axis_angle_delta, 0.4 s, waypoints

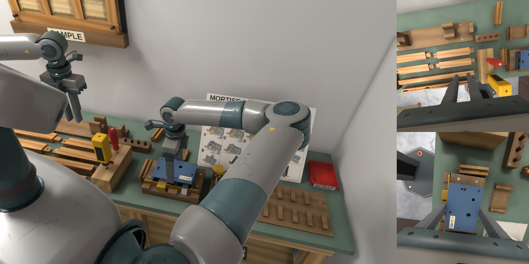R 517 24 84, 1 0 -100, 96 28 1, 100. L 425 385 232, -1 0 -100, 28 -96 0, 24. Base. Camera -41 -332 805, 69 34 -64, 47 -88 5

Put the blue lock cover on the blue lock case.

right position: -0.6 -0.3 -0.8; rotation: -0.41 0.91 0.06 0.5; gripper: 9.1
left position: 0.0 0.1 0.0
base: 0.0 0.0 0.0
